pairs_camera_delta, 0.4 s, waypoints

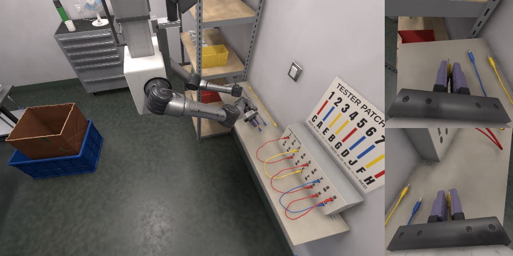R 433 -25 1226, 56 82 -9, -78 50 -37, 11. L 344 -333 1479, 11 -38 92, 99 7 -9, 11. Base. Camera 1004, -3 -64 -77

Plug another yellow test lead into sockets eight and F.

R: position x=-21 y=-58 z=-84 rotation rx=-1.0 ry=-16.7 rz=-20.0 grip=-10 | L: position x=-23 y=-9 z=-121 rotation rx=+1.1 ry=+12.8 rz=+15.2 grip=-11 | base forward=+0 left=+0 turn_left=+0.0
